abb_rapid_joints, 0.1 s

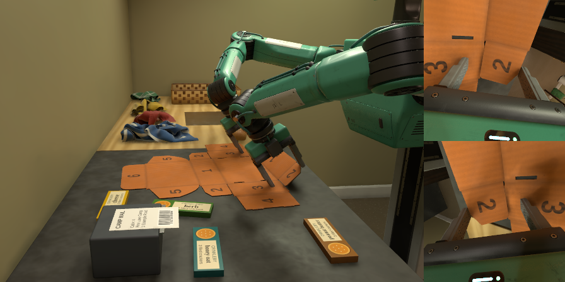R joints 103 34 -117 104 126 -83 -31, 452 -150 39, -52 1 -85, 85 1 -52, 85. L joints 103 32 -116 103 126 -83 -30, 453 136 39, -53 0 -85, -85 0 53, 85. Torso joints 515. Base. Camera 824 959 382, -20 -94 -28, -98 20 0
T_ROB_R: MoveAbsJ [103.5,34.4,-116.8,104.4,125.8,-83.2,-31.3], vmax, fine, tool0;
T_ROB_R: g_MoveTo 85.0;
T_ROB_L: MoveAbsJ [103.1,32.0,-116.3,103.3,126.2,-83.5,-30.0], vmax, fine, tool0;
T_ROB_L: g_MoveTo 85.3;
Set_torso [515.5];
Set_base [0.0,0.0,0.0];

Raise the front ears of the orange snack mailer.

T_ROB_R: MoveAbsJ [99.9,31.8,-116.9,96.8,132.5,-90.2,-35.3], vmax, fine, tool0;
T_ROB_R: g_MoveTo 81.8;
T_ROB_L: MoveAbsJ [99.3,29.7,-116.1,95.6,132.9,-90.2,-34.2], vmax, fine, tool0;
T_ROB_L: g_MoveTo 82.1;
Set_torso [513.2];
Set_base [-0.1,0.0,0.0];
